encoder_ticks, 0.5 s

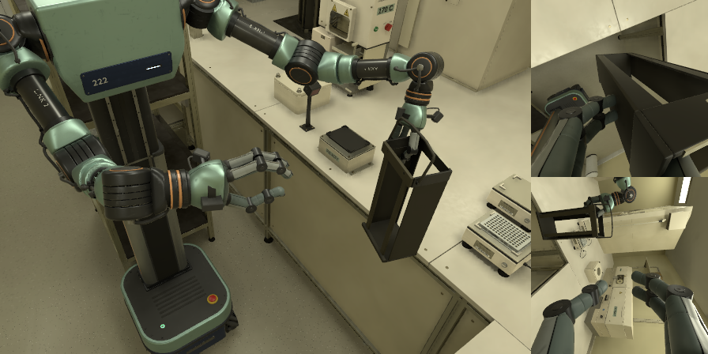R joints 52 -10 69 64 -76 -54, 697 66 561, 29 94 -15, 8 13 99, 33, tips 0 -25 146, 12 24 147, -12 25 146. L joints 50 40 52 -135 102 -44, 607 521 344, 20 -27 -94, 88 -37 29, 0, tips 0 7 145, 12 -11 146, -12 -8 146. Torso joints 938. Camera 1095 -219 1008, -62 41 -67, 55 84 0
2634,1936,2829,2781,1180,1435,33,0,-25,146,12,24,147,-12,25,146,2612,2501,2644,516,3210,1552,0,0,7,145,12,-11,146,-12,-8,146,938

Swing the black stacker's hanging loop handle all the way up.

2632,1937,2834,2783,1179,1436,33,0,-26,145,12,25,147,-12,25,146,2636,2609,2465,559,3147,1405,0,0,-15,132,12,13,133,-12,7,139,938
